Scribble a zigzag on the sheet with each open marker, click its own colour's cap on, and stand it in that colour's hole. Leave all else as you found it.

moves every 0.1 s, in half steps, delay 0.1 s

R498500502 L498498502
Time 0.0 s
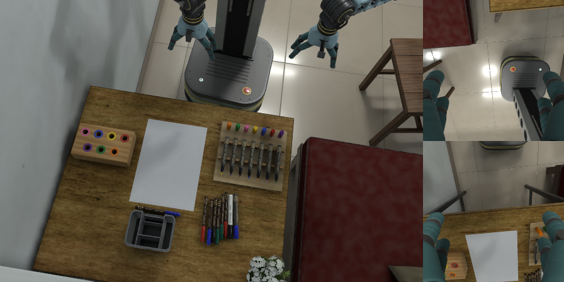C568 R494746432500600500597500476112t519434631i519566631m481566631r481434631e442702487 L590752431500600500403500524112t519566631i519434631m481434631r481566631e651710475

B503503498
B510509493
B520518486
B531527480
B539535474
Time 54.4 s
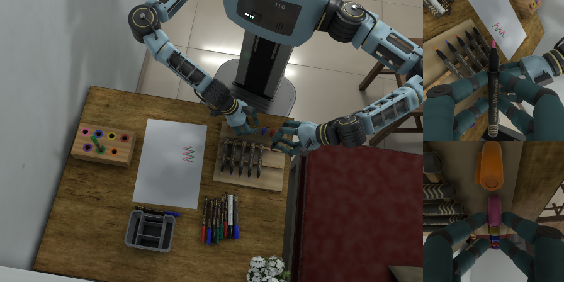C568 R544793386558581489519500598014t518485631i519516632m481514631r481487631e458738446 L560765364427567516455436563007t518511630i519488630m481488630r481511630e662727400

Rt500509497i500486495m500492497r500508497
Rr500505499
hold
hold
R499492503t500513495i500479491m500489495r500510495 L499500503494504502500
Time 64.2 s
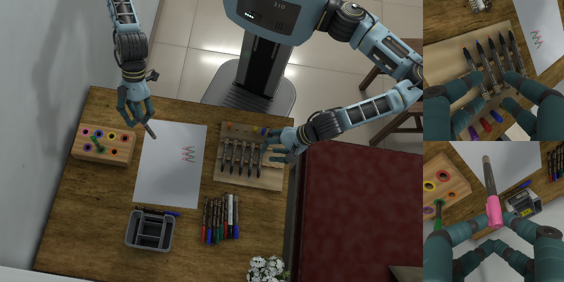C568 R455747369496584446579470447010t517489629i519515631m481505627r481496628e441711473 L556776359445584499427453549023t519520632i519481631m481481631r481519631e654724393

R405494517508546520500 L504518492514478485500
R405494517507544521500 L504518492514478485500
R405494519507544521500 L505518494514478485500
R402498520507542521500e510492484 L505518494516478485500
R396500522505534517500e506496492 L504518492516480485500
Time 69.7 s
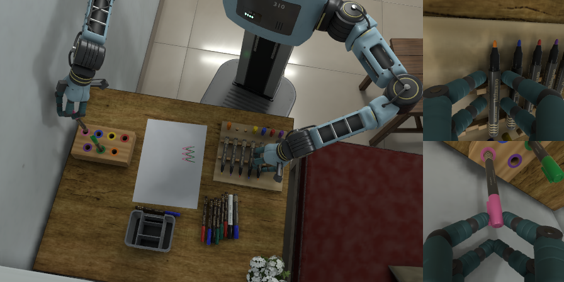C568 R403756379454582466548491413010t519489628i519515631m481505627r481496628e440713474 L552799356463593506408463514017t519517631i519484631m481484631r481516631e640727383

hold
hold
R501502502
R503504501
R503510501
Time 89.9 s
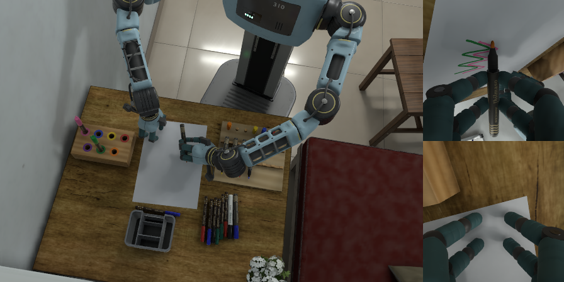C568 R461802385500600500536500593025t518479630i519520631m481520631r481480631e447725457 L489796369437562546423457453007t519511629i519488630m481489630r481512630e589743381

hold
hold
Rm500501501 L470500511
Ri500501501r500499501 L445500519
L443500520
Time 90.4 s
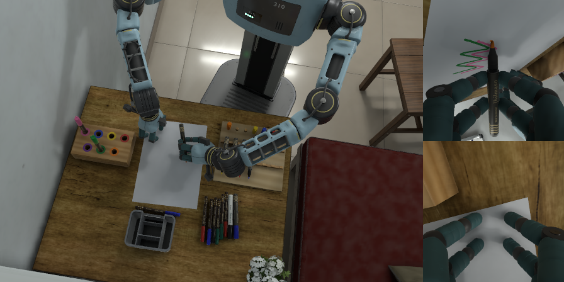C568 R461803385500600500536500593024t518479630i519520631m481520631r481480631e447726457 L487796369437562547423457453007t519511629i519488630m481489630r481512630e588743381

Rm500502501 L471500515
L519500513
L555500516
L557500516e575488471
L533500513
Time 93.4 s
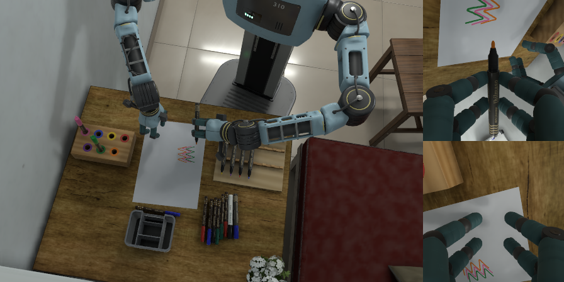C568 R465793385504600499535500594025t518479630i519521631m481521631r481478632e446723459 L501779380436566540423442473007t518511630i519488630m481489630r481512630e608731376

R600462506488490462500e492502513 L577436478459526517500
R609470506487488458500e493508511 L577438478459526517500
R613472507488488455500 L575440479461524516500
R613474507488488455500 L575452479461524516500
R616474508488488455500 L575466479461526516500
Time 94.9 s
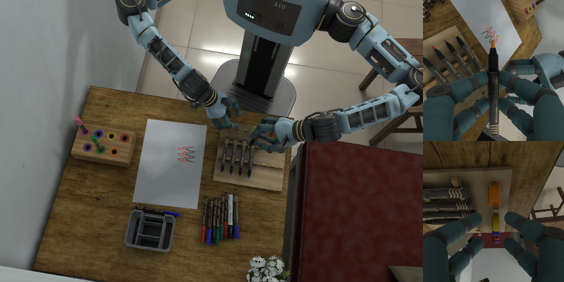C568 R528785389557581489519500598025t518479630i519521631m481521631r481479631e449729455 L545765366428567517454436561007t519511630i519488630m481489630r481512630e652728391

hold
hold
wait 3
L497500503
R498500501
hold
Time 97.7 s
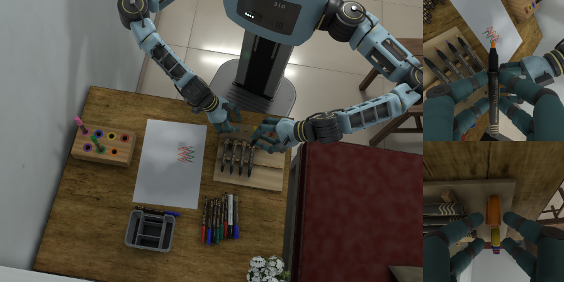C568 R529793388558581489519500598019t518482631i519518631m481518631r481482631e450732453 L545765366428567516455436563007t519511630i519488630m481489630r481512630e653728392

Rt500503499i500497499m500496499r500503499
Rt500506498i500492497m500492497r500507497
Rt500508497i500487495m500489495r500511496 Lt499466476
Ri500487495r500510496
Rt500508497i500486495m500492497r500508497
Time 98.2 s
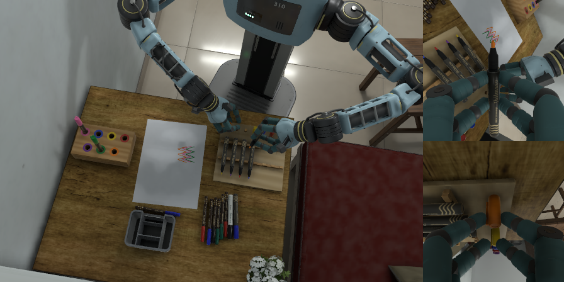C568 R529793388558581489519500598013t518485631i519515631m481509629r481490629e450732453 L545765366428567516455436563007t519511630i519488630m481489630r481512630e653728392

Rt500509497i500487495m500495498
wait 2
R499490503t500519491i500472485m500481489r500519489 L501498502494502502500
R499480503t501532480i500456465m500465471r500535471 L501498504489506505500
R498462501502500499500t501539469i500449446m500458453r500542453 L501498504480512508500
R494444495503504497500i500449445 L499498504472516511500
R485426486510508493500t499537471i500449444m500459453r500542453 L499498503466520513500
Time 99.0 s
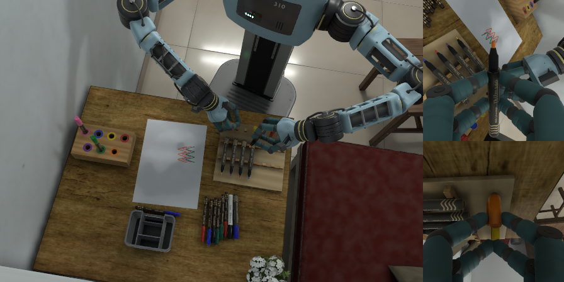C568 R529791388558581489519500598010t519487630i519514631m481504627r481495627e450731453 L545765366427567515457438566007t518511630i519489630m481489630r481512630e654728393

R478414476517516486500t499536472e499476498 L499500503465522515500
R469404468524522482500e503478495 L501500502463522516500
R465398461527526479500e506476492 L499500504463522516500
R462396459529526478500e511478488 L495498504465520515500
R462396457531526478500e514476483 L485498507471518513500e501504496
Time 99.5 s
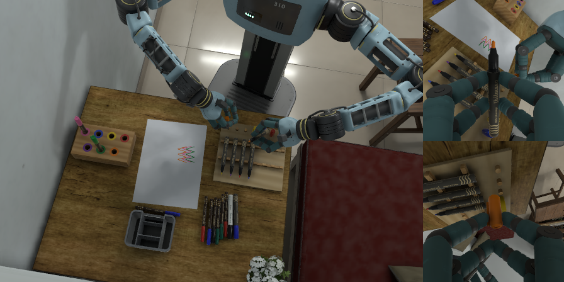C568 R525775384563578491528488595010t518489629i519515631m481504627r481495627e450727453 L545765366423563511473453584007t518511630i519489630m481489630r481512630e657729395

R462396457530526476500e517476482 L469500508480512508500
R464394457530528476500 L453498510487508504500
R465404456528528477500 L451500511
R469412455529528478500 L459498511
R481436452529528478500 L475498508
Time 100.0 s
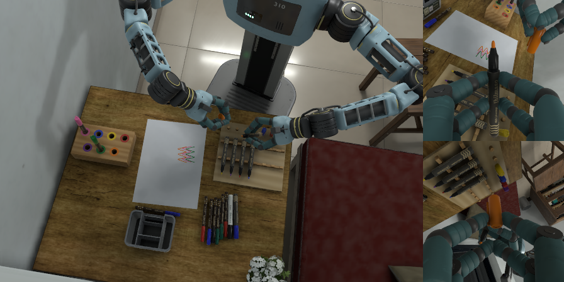C568 R517751374574567494543460581010t519489629i519515631m481504627r481495627e453721450 L539765367420559508486467593007t518511630i519489630m481489630r481512630e654729392

R492460446529528478500
R503482442528528477500
R507494441528528477500t500536473e553528454 L501498502
R509502443529528478500e557530455 Lt500466477r500452446
R512504446527526479500
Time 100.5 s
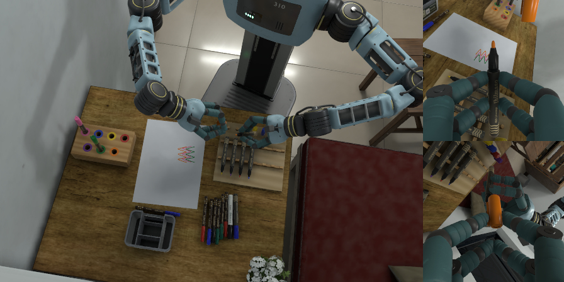C568 R515742363582557493548439563010t519489629i519515631m481504627r481495627e462722442 L536765367420559508486468593007t518511630i519489630m481489630r481512630e652729391

R515512462522522483500
R521518479515516489500
R517520495
R514516504e498522501
R506510506499502498500
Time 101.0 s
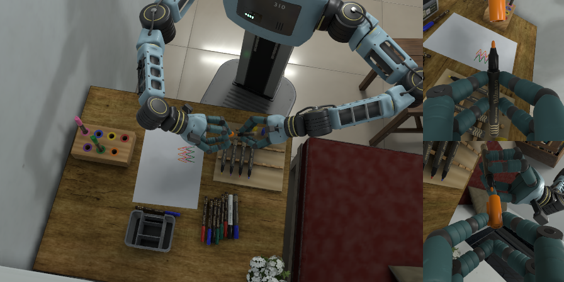C568 R519744354587548488548424543010t519489629i519515631m481504627r481495627e469726437 L536765367419559508486467593007t519511630i519489630m481489630r481512630e652730391

R504504507t500536474i500449443
hold
hold
hold
hold
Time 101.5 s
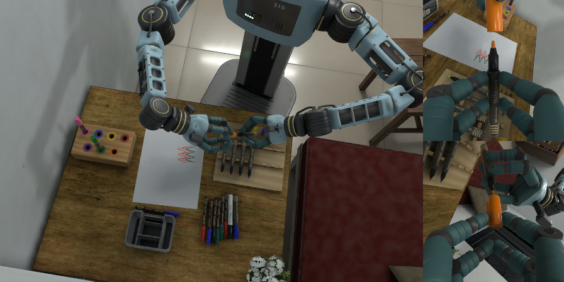C568 R520746354587548488548423543010t519488629i519515631m481504627r481495627e468729437 L536765367419559508486467593007t519511630i519489630m481489630r481512630e652730391

R505512503506500492500
R509524501510498486500
R514530504512498484500
R513526508
R512518511i500449442
R508510512
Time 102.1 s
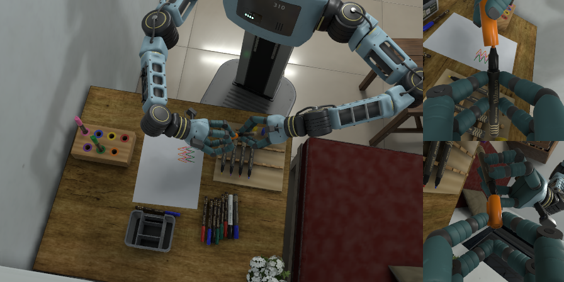C568 R522750354590542491542418539010t519488629i519515631m481504627r481495627e471732436 L536765367419559508486467593007t519511630i519489630m481489630r481512630e652730391

R507502510
R510496512497500505500
R510494512493502511500
R510494512487502519500
R510498512484502522500
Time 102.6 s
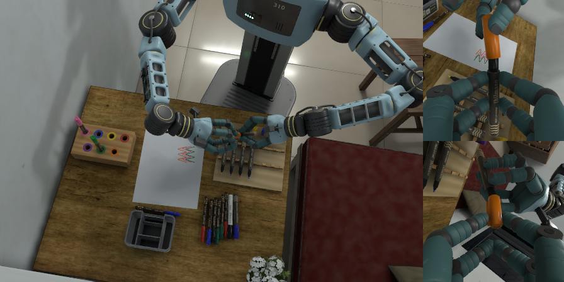C568 R524751356590544490544419539010t518488629i519514631m481504627r481495627e468733438 L536765367419559508486467593007t519511630i519489630m481489630r481512630e652730391

R510500512482502522500t500535475i501449441
R507502510
R504500507494500508500
hold
hold
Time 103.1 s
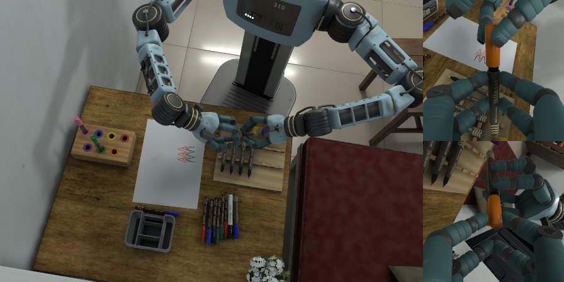C568 R525751357583553484554429546010t518488629i519514631m481504627r481495627e463731440 L536765367419559508486467593007t519511630i519489630m481489630r481512630e652730391

R502502506
R507508508
R512518513
R517524514
R519526515
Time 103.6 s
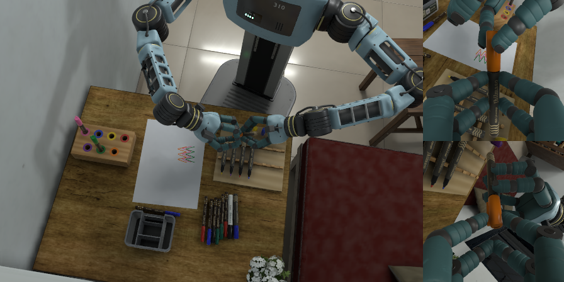C568 R526752358583553485554430546010t518488629i519514631m481504627r481495627e463732441 L536765367420559508486467593007t519511630i519489630m481489630r481512630e652730391

R519524515
R516518512 L496490499499500503500
R511510507t501537471i500449446 L493488498t500463469i500548447m500548446r500452447
R503500501e505492496
R497490497
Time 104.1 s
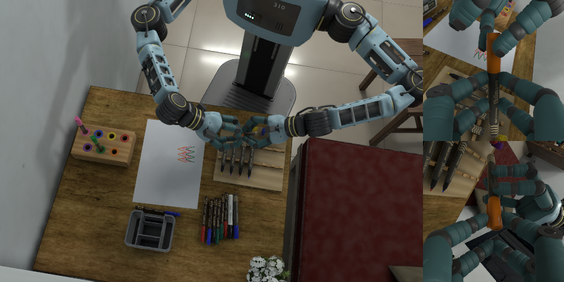C568 R527754359583554484554430546010t518488629i519514630m481504627r481495627e462733441 L537766368420559509486467593007t518511630i519489630m481489630r481512630e652730391

R492488496
R492488496
R494490500
R496492501
hold
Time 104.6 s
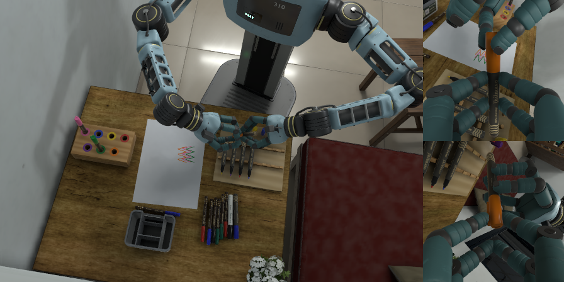C568 R526752358583554485554429546010t519489629i519515631m481504627r481495627e463731440 L536765367419559508486467594007t518511629i519488630m481489630r481512630e652730391

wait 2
R497498503 Lt500470480i500543464m500543463r500458464
R495498504 L497500503t500489495i500518491m500518491r500482491
R493498504 Lt500501500i500499500m500499500r500501500
R492498502 L495500504t500503500i500497500m500497500r500503500
L495500504t500503500i500497500m500497500r500503500
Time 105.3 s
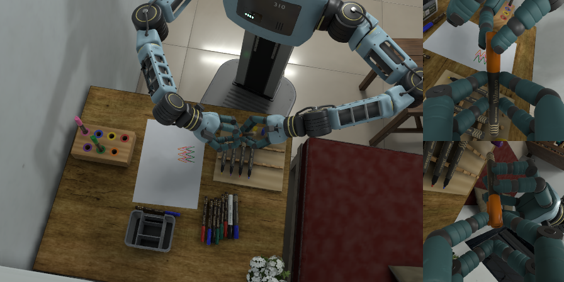C568 R526752358583553485554430546010t519489629i519515631m481504627r481495627e463731441 L535765367419558508486467594009t519512629i519487630m481488630r481513630e651730390

R492496502 L499498503
R487496504 L511490501r500501500
R473494506499502503500 L525484499500498500500
R450490509498508507500 L537482497505492494500
R428488512498514513500 L538488494510486491500t500501500i500498500m500497500r500502500
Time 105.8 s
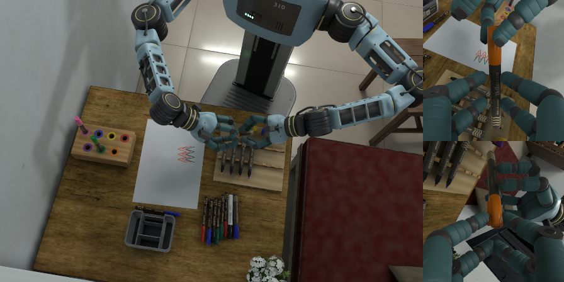C568 R523752357583554484554430546010t519489628i519515631m481504627r481495627e462731441 L537764367419558508486467593015t519515629i519484630m481485630r481516630e652729391

R409486511498524520500 L531500492514480485500t500503501i500497500r500503500
R400488510498532526500e450466547 L520514492518476484500i500497501m500497501r500503501
R398488509497536530500e450460555 L512522490521472481500t500503502
R398490509497538532500e456458554 L510524491523470480500t500502501
R400490510497538532500e463462549 L510524491523470478500i500499500m500499500
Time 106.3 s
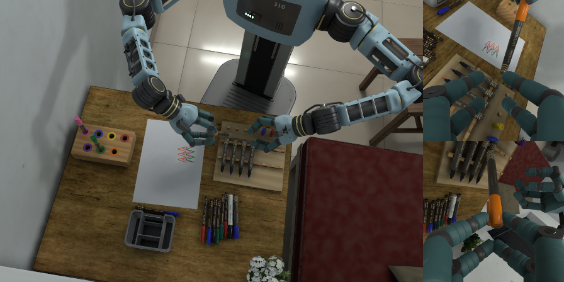C568 R506750358571564470571439537010t519489628i519515631m481504627r481495627e453726450 L543765365424565504470460587021t519518631i519481631m481482631r481519631e655728394

R400488508497538532500e470464545 L510524491521470479500
R400490508497538532500e476462543 L510526491521470479500
R400490508497538532500 L510526491521470479500
R400490508497538532500t499536472i501448444 L509524489521470479500
R402488507497538532500 L509524489521470479500
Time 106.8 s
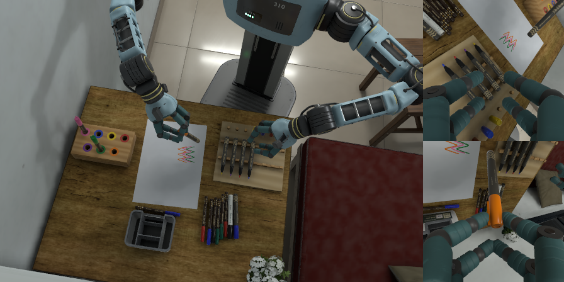C568 R486748359546576454588457518010t519489628i519515631m481504627r481495627e446718460 L545770363433574500448454572023t519519631i519481631m481481631r481519631e653727391

R402488507497538532500 L510524491523470478500
R402490507497538532500 L510526491523470480500
R399492506497538532500 L510524491521470481500
R399494506497536530500e498478513 L509526489521470481500e474490483
R390498505498528526500e498486513 L509524489521470479500
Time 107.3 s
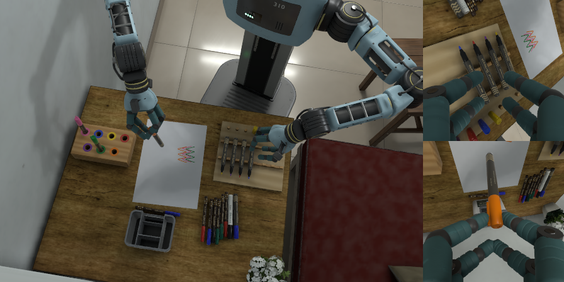C568 R464747360514581444597478493010t518489629i519515631m481504627r481495627e443713466 L547776360445583500428452551023t519519631i519481631m481481631r481519631e648727388

R384502505498520520500e497496509 L511526488521470479500
R377512503499512511500e496512501 L509526489521470479500
R384522503e496518495 L507528489521472481500
R408536501 L500536494518478484500
R440544502 L495544497513484488500
